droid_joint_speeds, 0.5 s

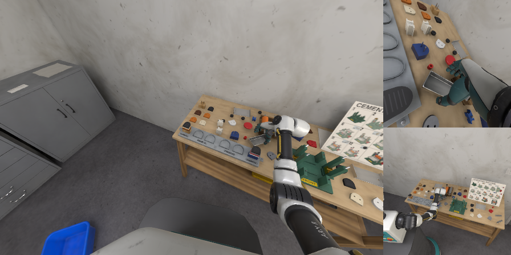R joints 35 15 71 31 -73 -31, 604 -306 67, 0 -1 -100, 90 43 -1, 78, tips 15 0 124, 21 93 125, 4 93 125, -12 94 122, -28 95 107. Torso joints 388. Base. Camera 77 11 687, 64 13 -76, 19 -98 -1

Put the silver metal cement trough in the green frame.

[0.00, -0.01, -0.20, 0.07, 0.16, -0.17, 0.18, 0.000, 0.000, 0.000, 0.000, 0.000, 0.000, 0.000, 0.000, 0.000, 0.000, 0.000, 0.000, 0.000, 0.000, 0.000, 0.000, 0.000, 0.000, 0.000]
